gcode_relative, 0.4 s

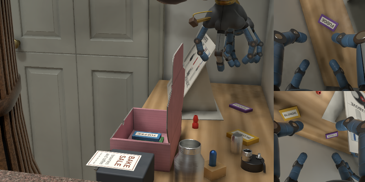R 652 -86 243, 15 19 -97, 53 81 24, 104, tips 0 -62 179, 62 0 179, 0 62 178, -62 0 179. L 827 142 175, 12 -36 -92, -99 -10 -9, 83, tips 0 52 179, 52 0 179, 0 -52 179, -52 0 179. Base. Camera 188 -1175 494, 15 94 -30, 99 -16 0

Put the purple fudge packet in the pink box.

T1 G91 G1 X1.1 Y-41.5 Z-81.4 A-1.9 B5.9 C7.1 S104.2
T2 G91 G1 X-3.6 Y-20.4 Z-44.6 A5.8 B-2.9 C-14.3 S83.0
